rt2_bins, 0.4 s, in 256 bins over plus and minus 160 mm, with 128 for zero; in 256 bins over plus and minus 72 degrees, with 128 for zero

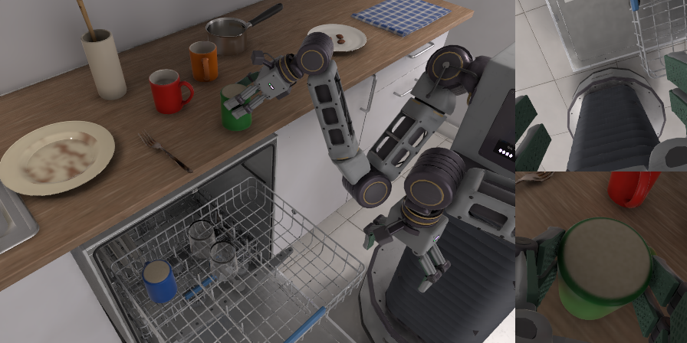R 465 -583 431, 44 -63 -64, -83 -56 -2, 76. L 504 -59 342, 0 0 -100, 0 -100 0, 112. Camera 997 87 1021, -47 -53 -70, -75 67 0

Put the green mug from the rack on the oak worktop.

0 129 129 127 128 128 128 104 128 128 128 128 128 128 0
